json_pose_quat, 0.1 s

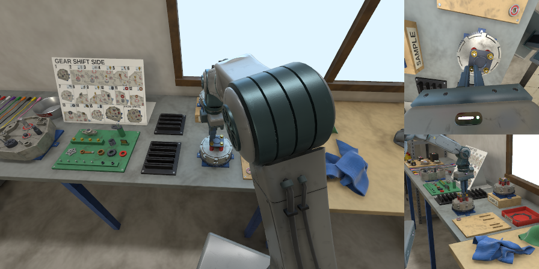R 462 311 116, 0 0 -100, -85 -52 0, 9. Base. Head 21 46. Camera -1 178 617, 65 24 -72, 35 -94 0
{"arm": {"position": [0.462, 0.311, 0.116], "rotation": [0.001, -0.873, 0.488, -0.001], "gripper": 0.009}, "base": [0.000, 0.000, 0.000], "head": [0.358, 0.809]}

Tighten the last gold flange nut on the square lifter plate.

{"arm": {"rotation": [0.002, -0.717, 0.697, 0.000], "gripper": 0.000}, "head": [0.356, 0.809]}
